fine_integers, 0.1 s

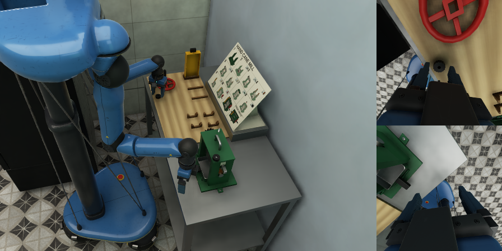R 290 -390 143, 0 0 -100, -64 -77 0, 94. L 401 276 48, 0 0 -100, 73 -68 0, 48. Base. Camera -37 -1017 1253, 31 61 -73, 92 -39 6
28963,-39003,14308,29516,-10749,18,9400,40051,27641,4767,-28817,-12485,78,4774,0,0,0

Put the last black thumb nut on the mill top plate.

28972,-38999,14312,29515,-10749,16,9400,40060,27640,2941,-28823,-12483,56,4774,2,2,1
